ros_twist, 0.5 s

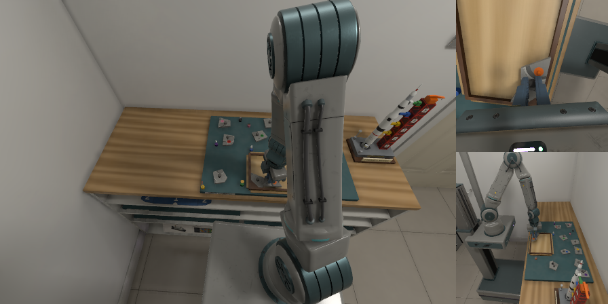R 372 33 64, 0 0 -100, -96 -28 0, 11. Base. Camera -4 158 756, 57 6 -82, 10 -99 0

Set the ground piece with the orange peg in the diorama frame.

twist: {linear: {x: 0.000, y: -0.003, z: -0.025}, angular: {x: 0.00, y: 0.00, z: 0.00}}
gripper: {position: 0.000}
cmd_vel: {linear: {x: 0.000, y: 0.000}, angular: {z: 0.000}}
